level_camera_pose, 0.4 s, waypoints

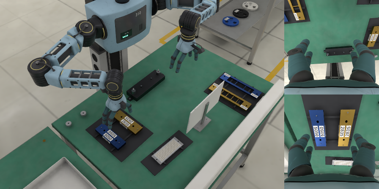R -106 983 766, 0 100 0, 69 0 73, 108, tips 19 -62 131, 19 62 132, -19 62 132, -19 -62 132. L 194 848 974, 0 100 0, -75 0 -66, 108, tips 19 62 131, 19 -62 131, -19 -62 131, -19 62 131. Base. Camera 1108, 0 74 67, 100 0 0
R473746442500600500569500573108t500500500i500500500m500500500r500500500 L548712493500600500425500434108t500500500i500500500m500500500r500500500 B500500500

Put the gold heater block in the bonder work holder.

R480752449500600500569500573072t500519500i500481500m500481500r500519500 L565722499500600500426500432077t500486500i500514500m500514500r500486500
